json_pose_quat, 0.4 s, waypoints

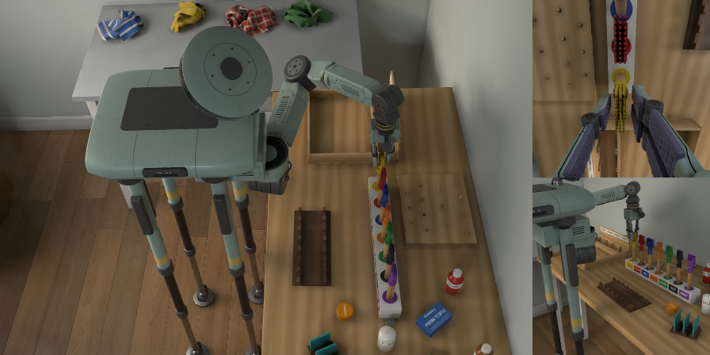R 578 77 197, 0 0 -100, -100 0 0, 26. Base. Camera 363 -1213 1680, -8 63 -77, 100 3 -7
{"arm": {"position": [0.578, 0.077, 0.197], "rotation": [0.000, 0.706, -0.708, 0.002], "gripper": 0.026}, "base": [0.000, 0.000, 0.000]}

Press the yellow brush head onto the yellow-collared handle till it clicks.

{"arm": {"position": [0.541, 0.083, 0.242], "gripper": 0.066}}
